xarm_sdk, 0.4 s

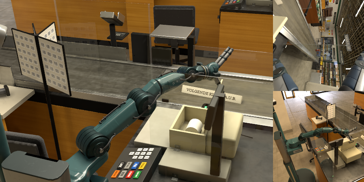R 748 -409 1286, 78 -60 -19, 14 -12 98, 106, tips 0 -94 99, 10 93 101, -10 93 101. Camera -798 -647 2042, 80 35 -48, 37 -93 -6
arm.set_servo_cartesian([748.5, -409.1, 1286.2, 100.9, -0.6, 52.2])
arm.set_gripper_position(850)
arm.move_thumb(0.0, -93.6, 99.0)
arm.move_index(9.7, 93.0, 101.4)
arm.move_middle(-9.7, 93.0, 101.3)

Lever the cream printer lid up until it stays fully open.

arm.set_servo_cartesian([723.3, -371.7, 1337.1, 106.7, 1.5, 51.0])
arm.move_thumb(0.0, -94.5, 99.1)
arm.move_index(9.7, 93.8, 100.9)
arm.move_middle(-9.7, 93.7, 100.9)
